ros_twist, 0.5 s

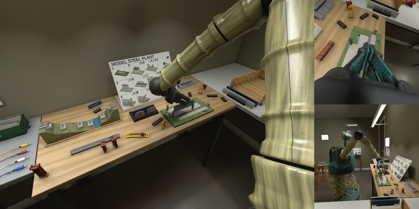R 678 -429 96, 9 -77 -63, -99 -12 1, 2. Base. Head -22 38. Camera 131 -33 574, 73 -30 -61, -38 -93 0

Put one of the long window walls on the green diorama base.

twist: {linear: {x: 0.000, y: 0.002, z: -0.025}, angular: {x: -0.01, y: 0.00, z: 0.00}}
gripper: {position: 0.000}
cmd_vel: {linear: {x: 0.000, y: 0.000}, angular: {z: 0.000}}
head: {pan: 0.00, tilt: 0.00}
